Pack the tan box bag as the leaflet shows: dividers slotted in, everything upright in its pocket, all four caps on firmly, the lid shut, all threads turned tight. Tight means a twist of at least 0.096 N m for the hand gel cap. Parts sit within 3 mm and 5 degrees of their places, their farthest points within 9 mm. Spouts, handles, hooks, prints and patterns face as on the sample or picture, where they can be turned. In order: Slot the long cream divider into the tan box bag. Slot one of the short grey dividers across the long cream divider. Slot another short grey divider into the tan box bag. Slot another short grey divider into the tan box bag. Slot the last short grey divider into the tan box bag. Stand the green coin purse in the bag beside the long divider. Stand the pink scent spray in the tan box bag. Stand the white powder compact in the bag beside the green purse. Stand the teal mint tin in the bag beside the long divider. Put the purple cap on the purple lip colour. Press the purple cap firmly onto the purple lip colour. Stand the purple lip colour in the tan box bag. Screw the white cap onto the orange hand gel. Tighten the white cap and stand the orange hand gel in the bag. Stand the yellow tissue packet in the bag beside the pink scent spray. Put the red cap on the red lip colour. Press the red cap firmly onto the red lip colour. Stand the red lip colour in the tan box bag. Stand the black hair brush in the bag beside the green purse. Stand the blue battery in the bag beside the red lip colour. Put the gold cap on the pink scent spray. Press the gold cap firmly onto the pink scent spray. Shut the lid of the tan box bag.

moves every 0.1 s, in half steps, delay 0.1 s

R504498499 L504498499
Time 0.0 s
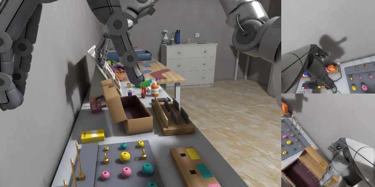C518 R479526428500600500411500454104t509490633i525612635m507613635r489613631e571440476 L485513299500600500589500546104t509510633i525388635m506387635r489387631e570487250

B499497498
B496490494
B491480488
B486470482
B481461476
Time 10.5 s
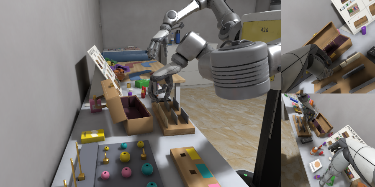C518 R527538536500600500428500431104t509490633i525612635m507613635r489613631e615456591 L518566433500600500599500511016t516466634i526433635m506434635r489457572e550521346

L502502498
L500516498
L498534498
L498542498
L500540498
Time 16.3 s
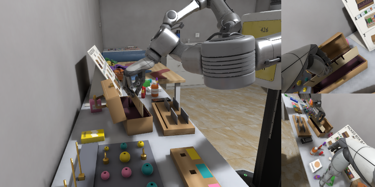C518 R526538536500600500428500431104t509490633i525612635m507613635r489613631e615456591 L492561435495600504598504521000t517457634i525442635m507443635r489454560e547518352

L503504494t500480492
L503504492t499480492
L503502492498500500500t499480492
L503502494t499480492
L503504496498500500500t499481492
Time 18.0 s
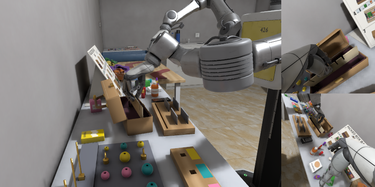C518 R527538536500600500428500431104t509490633i525612635m507613635r489613631e615456591 L492564434495600501598504521000t517457633i526441635m507443635r489454560e546519353

L503518496500500498500t498481492
L503524496t498481492
L503526496t498481492
L503528496t498481492e502512502
L503528496t498481492
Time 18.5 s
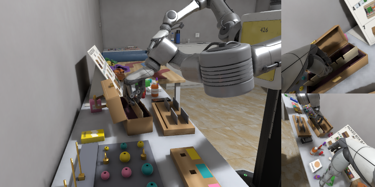C518 R526538536500600500428500431104t509490633i525612635m507613635r489613631e615456591 L492570434496600501598503521000t517457633i526441635m507442635r489454560e547523353

L503524496t498481492
L503520496t498481492
L503514496t498481492
L503510496t498481492
L503506496t498481492
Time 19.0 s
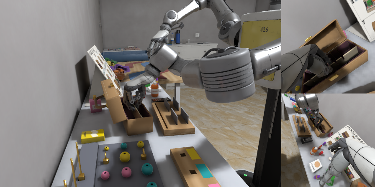C518 R527538536500600500428500431104t509490633i525612635m507613635r489613631e615456591 L492575434496600501598503521000t517457633i526441635m507442635r489454560e547525353

Lt498481492
Lt498481492
Lt498481492
Lt498481492
Lt498481492
L502498498t498481492
Lt498481492
Lt498481492
Lt498481492
Lt498483493i498508497m499509496
Lt499492497i499504498m499504498
Lt500501500i500499500m500500499
Lm500499500
Li500499500
Lt500501500i500499500m500499500
Li500499500
hold
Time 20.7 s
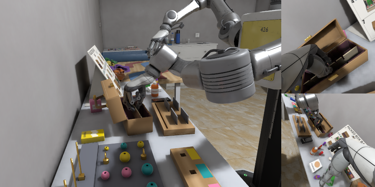C518 R527538536500600500428500431104t509490633i525612635m507613635r489613631e615456591 L492575434496600501598503521004t517459634i526439635m507440635r489454560e547526354

hold
L502478498
L503460496500502500500t500501500i500499500m500499500
L504452499500510500500t499505500i500494500m500493500r500501503
L508456501500520500500t499506500r500501506
L512464502500534502500r500501506
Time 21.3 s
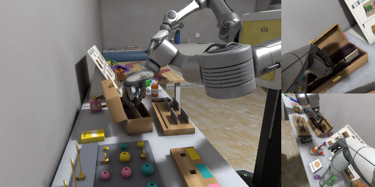C518 R527538536500600500428500431104t509490633i525612635m507613635r489613631e615456591 L493569434496600501598503518007t517461634i526437635m507438635r489454561e547522352

L514472502500544500500i499499500r500501506e515472464
L517476505500550500500r500501505
L521478508500550500500r500501504
L523482506502550500500
L525484507502550500500t500500501
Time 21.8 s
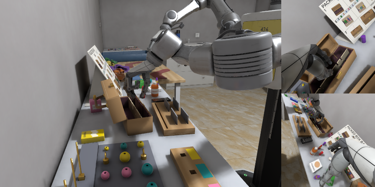C518 R527538536500600500428500431104t509490633i525612635m507613635r489613631e615456591 L497562436496600501597504475016t516466634i525433635m507433635r489456570e552515342

L525486507502552500500
L527486509502552500500
L527486509502550500500e511474482
L528488511500550502500e509466485
Re494504501 L528490511500550502500e508470489
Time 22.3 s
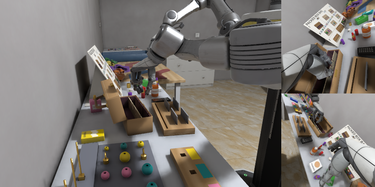C518 R526538536500600500428500431104t509490633i525612635m507613635r489613631e615456591 L503558439497600503576505435016t516466635i525433635m507433635r489456571e556509336

L529492509502550500500
L529492509502550500500
L531494510502550500500
L531494510500550502500
L531494510500550502500
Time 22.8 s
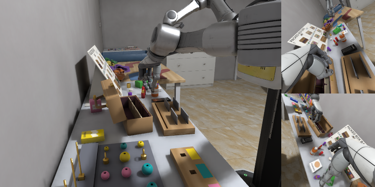C518 R527538536500600500428500431104t509490633i525612635m507613635r489613631e615456591 L510557442497600505543506410016t516466635i525433635m507433635r489456571e556503335

L530496512502550500500
L530496512502550500500
L530496512500552502500
L531500510499552504500
L531500510500550502500
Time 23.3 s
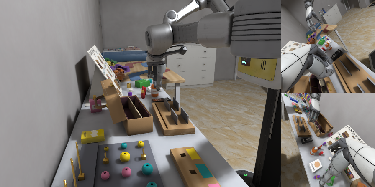C518 R527538536500600500428500431104t509490633i525612635m507613635r489613631e615456591 L518556445497600507493507400016t516466635i525433635m507433635r489456571e553502339

L530500512500550502500
L530502512502550502500
Re496502501 L529504509501550504500e479516535
L527506509499550504500e477512537
Re494504501 L529506509499550504500e476512542
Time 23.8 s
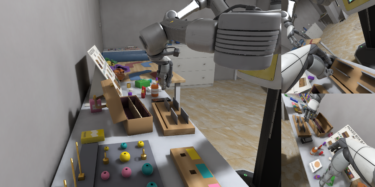C518 R526538536500600500428500431104t509490633i525612635m507613635r489613631e615456591 L525557448498600509450507414016t516466635i525433635m507433635r489456571e549507347

L528506511500550502500e478516541
L525506509501550504500e480514541
L525512507499550504500e480512545
L523512508499550504500
L523514508499550504500
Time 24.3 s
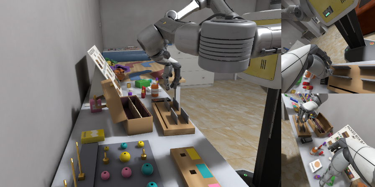C518 R527538536500600500428500431104t509490633i525612635m507613635r489613631e615456591 L531559451498599510419505442016t516466635i525433635m507433635r489456571e545509355

L519514506501548504500
L517516505501544504500
L514516502499538504500
L508518501499528504500
L506518501500520502500
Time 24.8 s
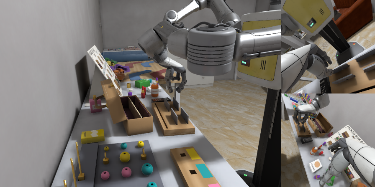C518 R527538536500600500428500431104t509490633i525612635m507613635r489613631e615456591 L536564453499599512402501482016t516466635i525433635m507433635r489456571e541514366

L504512499500510502500e496498513
L504502499500504502500e499498504
Le500498502
L502498498
hold
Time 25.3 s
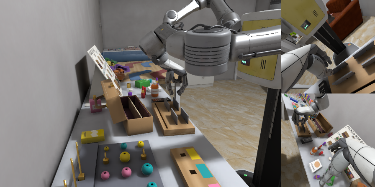C518 R527538536500600500428500431104t509490633i525612635m507613635r489613631e615456591 L536566453499599511401500489016t516466635i525433635m507433635r489456571e540514368

R502496498
L502502498
L502518498502498500500
L502534500
L502540500
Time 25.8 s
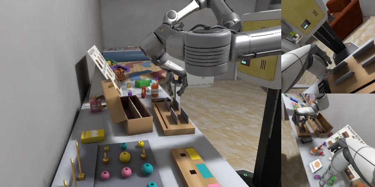C518 R527538536500600500428500431104t509490633i525612635m507613635r489613631e615456591 L536569453499599512401500488016t516466635i525433635m507433635r489456571e541516367

L500534498
L502520498
L502506498
hold
Lt500497500i500502500m500501500
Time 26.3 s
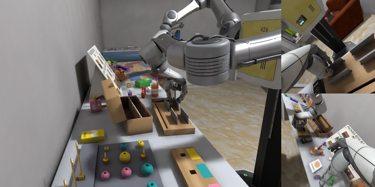C518 R527538536500600500428500431104t509490633i525612635m507613635r489613631e615456591 L536575453499599512401500488016t516466635i525433635m507433635r489456571e541520368

Lt501494500i500505500m500505500
Lt501494500
Lt501494500i500505500m500505500
Lt501495500i500505500m500505500
Lt501495500i500505500m500505500
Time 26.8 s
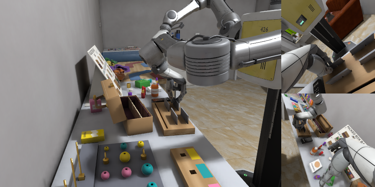C518 R527538536500600500428500431104t509490633i525612635m507613635r489613631e615456591 L536575453499599512401500488002t517458635i526440636m507439635r489456571e541519368

Lt500500499i500504500m500502500
Lt501493498i499502499m500501499
L502496498t501487495i499504497m499504497r500500497
L502486498t502483494i499506497m499505497
L502474498t501485494m499506497r500500497
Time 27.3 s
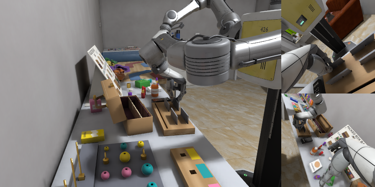C518 R527538536500600500428500431104t509490633i525612635m507613635r489613631e615456591 L536574453499599512401500488000t517456634i526441635m506440635r489456569e541519368

L502470498t501486495r500500497
L502472498t501487495i498508497r500500497
L502482498t501487495r500500497e498484502
Lt501487495r500499497
Lt501486495r500499497
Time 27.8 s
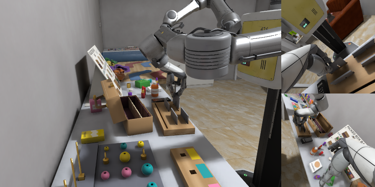C518 R527538536500600500428500431104t509490633i525612635m507613635r489613631e615456591 L536569453499599512401500488000t517456634i526441635m506441635r489456564e541515367

L502498498t501486495r500499497
Lt501486495m500506497r500499498
Lt501486495
L502496498500498500500t501487495r500498499
L499482494500490500500t501487495
L492466488500480500500t501486495
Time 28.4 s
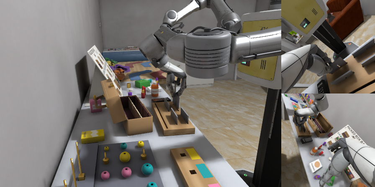C518 R527538536500600500428500431104t509490633i525612635m507613635r489613631e615456591 L536568453499599512401500487000t517456634i526441635m507441635r489454561e541514366

L483454481500468498500t501486495
L475450471500458498500t501486495
L464452461498452498500t501486495
Re494504501 L459454456498450498500t501486495e522468445
L456458453500450498500t501487495e524472443
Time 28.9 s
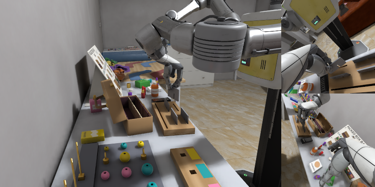C518 R527538536500600500428500431104t509490633i525612635m507613635r489613631e615456591 L530558447497599511409501458000t517456634i526441635m507441635r489453560e544509357

L452462451500450500500t501487495e528476446
L450466448500450500500t501487495e525478452
L449470446500450500500t501486495e527478454
L449474446502452500500t501486495e528480456
L451480446502452500500t501486495
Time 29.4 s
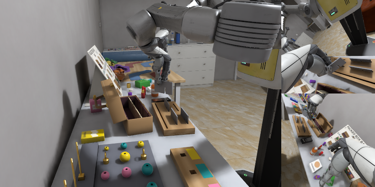C518 R527538536500600500428500431104t509490633i525612635m507613635r489613631e615456591 L515548433493600507441502420000t517456634i526441635m507441635r489453560e553501340

L450484448502450500500t500487495
L450488448502450502500t500487495
L452498449502450502500t500487495
L454504451502450502500t500486495
L459516456502450502500t500486495e523494474
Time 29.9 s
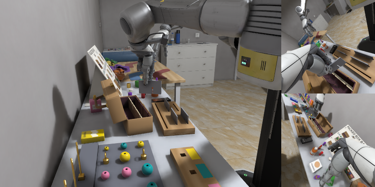C518 R527538536500600500428500431104t509490633i525612635m507613635r489613631e615457591 L501545420490599505482503402000t517456634i526441635m507441635r489453560e561499331

L464524461502452502500t500487495e523496476
L473534469502458502500t500487495e523504476
L482542478504464503500t500487495e515512482
L490542486502474502500t500487495
L497540493502486502500t500487495
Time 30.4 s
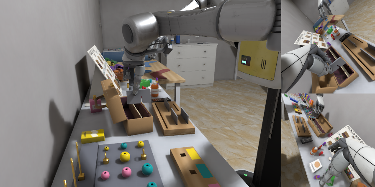C518 R527537536500600500428500431104t509490633i525612635m507613635r489613631e615456591 L493552412488599503518505402000t517456634i526441635m507441635r489453560e565499326

L500524498500494502500t500487496
L502508498500498502500t500487496i498508497
Lt500486495
Lt500486495
Lt500486495
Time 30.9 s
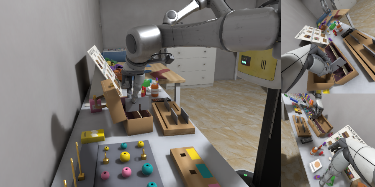C518 R527538536500600500428500431104t509490633i525612635m507613635r489613631e615456591 L492558411487599502525506403000t517456634i526441635m507441635r489453560e566501325

Lt500486495
L502500498500500498500t500486495
L498506500502500488500t500486495
L494512501504498480500t500487495
L496514501503498484500t500487495
L500510498t500486495
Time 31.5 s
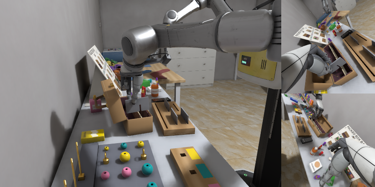C518 R527538536500600500428500431104t509490633i525612635m507613635r489613631e615456591 L492560411496600504526505404000t517457634i526441635m507441635r489453560e563503327

L502506498t500486495
L503506496t500487495
L498504498500500502500t500487495
L496504497499500504500t500487496
L500502498499500506500t500486496
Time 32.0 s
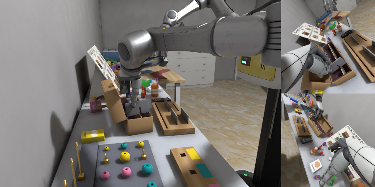C518 R527538536500600500428500431104t509490633i525612635m507613635r489613631e615456591 L491562411497600504526505404000t517457634i526441635m507441635r489453560e563504327

L504504499499500506500t500486495
L506504499499500508500t500486495
L506504499499500508500t500487495
L506504499497500508500t500487495
L506506501497500508500t500487495
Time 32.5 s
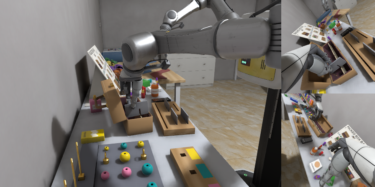C518 R527538536500600500428500431104t509490633i525612635m507613635r489613631e615456591 L492563411491600502526505404000t517456634i526441635m507441635r489453560e564504326

L506506501t500487495
L504508499t500487495
L502506498500500502500t500487495
L502502498t500487495
Lt500487495
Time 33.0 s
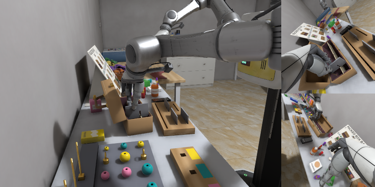C518 R527538536500600500428500431104t509490633i525612635m507613635r489613631e615456591 L492565411488599501526504404000t517457634i526441635m507441635r489453560e565505325

Lt500487495
Lt500487496
Lt500487496
L502500498t500486496
L506508499501500506500t500486495
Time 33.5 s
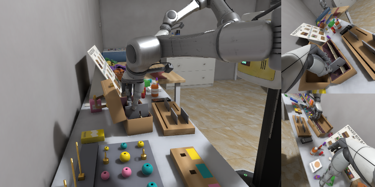C518 R527538536500600500428500431104t509490633i525612635m507613635r489613631e615456591 L492565411488599501526504404000t517457634i526441635m507441635r489453560e565505325

L508514499500500512500t499486495e510508490
L509522497t499487495e505508495
L506528499t499487495
L504532501t499487495
L504532501t499487495
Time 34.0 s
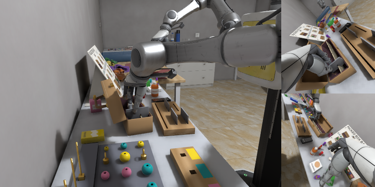C518 R527538536500600500428500431104t509490633i525612635m507613635r489613631e615456591 L493569411482598501526505404000t517457634i526441635m507441635r489453560e566507324

L504528499t499486495
L504522499t499486495
L502516498t499486495
L502512498t499487495
Lt499487495
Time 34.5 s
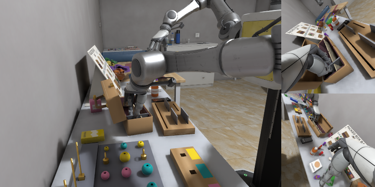C518 R527538536500600500428500431104t509490633i525612635m507613635r489613631e615456591 L493575411483598501526505404000t517457634i526442635m507441635r489453560e566510324

Lt499487495
Lt499487496
Lt499487496
Lt499486495
Lt499486495m500505498
Lt499490497i498506498m500504499
Lt500497499i499502499m500501499
Lt500501500i501500500m499500500
Li501499500m500499500
Lt500501500i500499500m500499500
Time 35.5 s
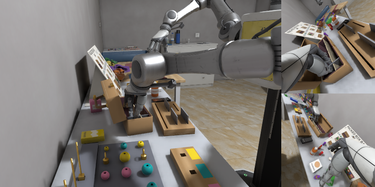C518 R527538536500600500428500431104t509490633i525612635m507613635r489613631e615456591 L493575411483598501526505404002t517458635i526440635m506440635r489453560e566510324

Li499499500m500499500
Lt500502500i500498500m500498500
hold
Li500499500r500501501
Lt500501500m500501500r500502505
Lm500501500r500503507
Lr500502507
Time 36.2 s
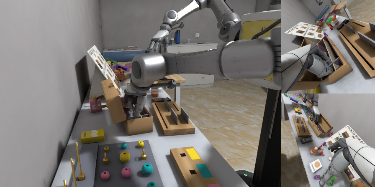C518 R527538536500600500428500431104t509490633i525612635m507613635r489613631e615456591 L493576411483598501526505404006t517461635i526438635m507438635r489455565e566510324

Lr500501505
L502496500m500499500r500500504
L502478500
L502460498500502500500t500501500i500499500m500498500
L506448501500508500500t499505500i500495500m500495500
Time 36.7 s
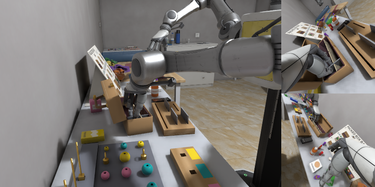C518 R527538536500600500428500431104t509490633i525612635m507613635r489613631e615456591 L493571411482598501525505403007t517461635i526438635m507437635r489456571e566508324

L509450506498518500500
L515454517496532497500
L522460526497544495500
Re496500501 L530466534497550495500e470488533
L536472539496550497500
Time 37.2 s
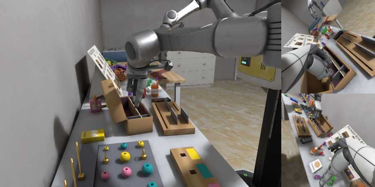C518 R527538536500600500428500431104t509490633i525612635m507613635r489613631e615456591 L497561417485599503495503400017t516466635i526433635m507433635r489456571e562503328

L539478544494550497500
L540484546496550497500
L540488546497550495500
L540490548497550495500
L542494548498550498500e462502554
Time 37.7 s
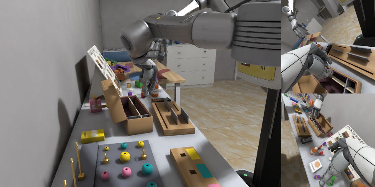C518 R527538536500600500428500431104t509490633i525612635m507613635r489613631e615456591 L507557429489599506452500412017t516466635i526433635m507433635r489456571e553504339

L544496549498550498500
L544498549498550498500
L540502548498550500500
L538508546500550500500
L539512544500548500500e472510562
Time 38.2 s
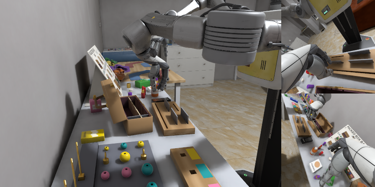C518 R527538536500600500428500431104t509490633i525612635m507613635r489613631e615456591 L518557442493599509418500443017t516466635i526433635m507433635r489456571e545506354

L537516541500548500500e475510560
L534520537500548500500e477512559
L528524527502544500500
L519522520502536500500
L512524512502526500500
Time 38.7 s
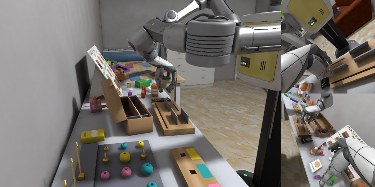C518 R527538536500600500428500431104t509490633i525612635m507613635r489613631e615456591 L525563451498599512402500480017t516466635i526433635m507433635r489456571e540509367

L509526508500518500500
L506516503500510500500
hold
hold
L502518498500502500500
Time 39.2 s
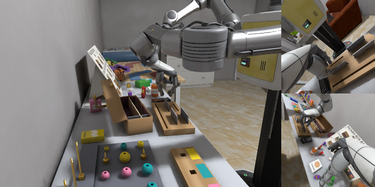C518 R527538536500600500428500431104t509490633i525612635m507613635r489613631e615456591 L526566452499599513401500489017t516466635i526433635m507433635r489456571e539512370

L502536498
L500542498498502500500
L500534498
L502520498500500500500
Le499498504
